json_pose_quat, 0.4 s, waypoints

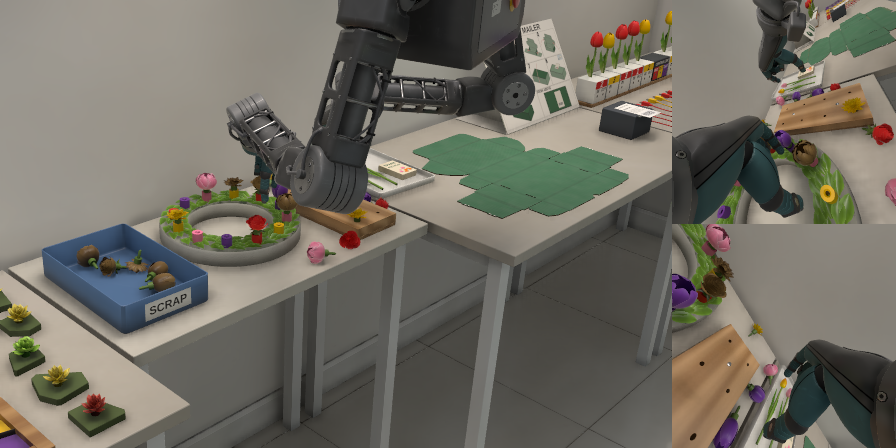R 314 -213 146, -15 -48 -87, 95 -30 0, 47, tips 15 4 125, 15 89 125, 6 44 75, -10 41 66. L 355 40 122, 0 -1 -100, -27 96 -1, 43, tips 15 -7 124, 15 -86 126, 6 -44 74, -10 -40 66. Base. Camera -508 1560 866, 38 -82 -43, -90 -44 4
{"right": {"position": [0.314, -0.213, 0.146], "rotation": [0.155, 0.779, 0.571, -0.207], "gripper": 0.047, "thumb": [0.015, 0.004, 0.125], "index": [0.015, 0.089, 0.125], "middle": [0.006, 0.044, 0.075], "ring": [-0.010, 0.041, 0.066]}, "left": {"position": [0.355, 0.040, 0.122], "rotation": [0.001, -0.139, 0.990, -0.003], "gripper": 0.043, "thumb": [0.015, -0.007, 0.124], "index": [0.015, -0.086, 0.126], "middle": [0.006, -0.044, 0.074], "ring": [-0.010, -0.040, 0.066]}, "base": [0.000, 0.000, 0.000]}

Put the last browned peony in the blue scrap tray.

{"left": {"position": [0.332, 0.000, 0.121], "rotation": [-0.002, -0.084, 0.996, -0.001], "index": [0.015, -0.086, 0.125]}}
